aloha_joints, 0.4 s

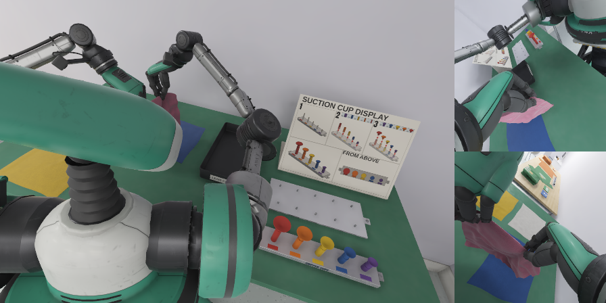R joints 110 22 -65 71 100 -82 -19, 585 5 227, -1 1 -100, 32 95 1, 0, tips 15 37 124, 23 49 125, 5 48 126, -13 47 122, -28 49 109. L joints 120 42 -79 97 134 -85 -46, 436 57 232, 0 0 -100, 32 95 0, 0, tips 14 -39 125, 22 -52 126, 4 -52 126, -13 -47 122, -28 -49 109. Torso joints 161. Base. Camera -119 -159 619, 74 -11 -67, -4 -99 11
[2.103, 0.739, -1.376, 1.686, 2.336, -1.489, -0.808, 0.00, 0.014, -0.039, 0.125, 0.022, -0.052, 0.126, 0.004, -0.052, 0.126, -0.013, -0.047, 0.122, -0.028, -0.049, 0.109, 1.917, 0.378, -1.141, 1.234, 1.748, -1.438, -0.337, 0.00, 0.015, 0.037, 0.124, 0.023, 0.049, 0.125, 0.005, 0.048, 0.126, -0.013, 0.047, 0.122, -0.028, 0.049, 0.109, 0.161, 0.000, 0.000, 0.000]

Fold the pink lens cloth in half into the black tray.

[2.116, 0.678, -1.368, 1.650, 2.333, -1.483, -0.778, 0.00, 0.017, -0.061, 0.117, 0.020, -0.040, 0.121, 0.005, -0.047, 0.123, -0.013, -0.047, 0.122, -0.028, -0.049, 0.109, 1.922, 0.407, -1.118, 1.226, 1.769, -1.476, -0.378, 0.00, 0.017, 0.054, 0.118, 0.020, 0.039, 0.122, 0.004, 0.044, 0.123, -0.013, 0.046, 0.122, -0.028, 0.050, 0.109, 0.161, 0.000, 0.000, 0.000]
